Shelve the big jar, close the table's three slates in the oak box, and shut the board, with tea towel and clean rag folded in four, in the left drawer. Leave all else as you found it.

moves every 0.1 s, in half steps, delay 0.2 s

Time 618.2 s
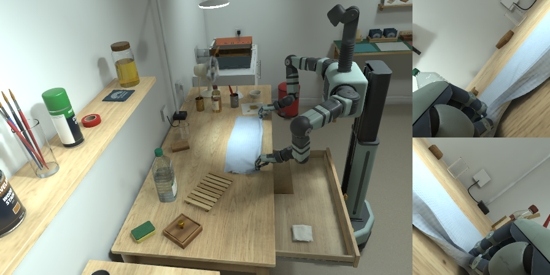C532 R574760709455589509413454516000t512540602i518548606m502547605r490542602e627678738 L548759576455589508587546483000t513459601i518449605m503452605r490456602e587676533

hold
L502498501
hold
R503500499
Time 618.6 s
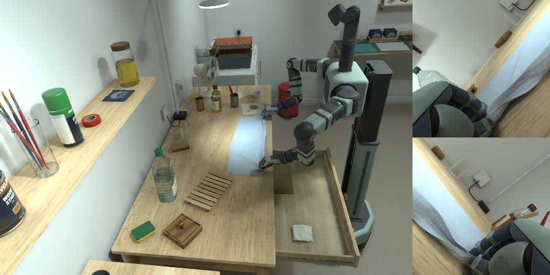C532 R577760708455589509413454516000t512540602i518548606m502547605r490542602e629681739 L551760575455589508587546483000t513459601i518449605m503452605r490456602e589679530

hold
hold
hold
hold
L502498501
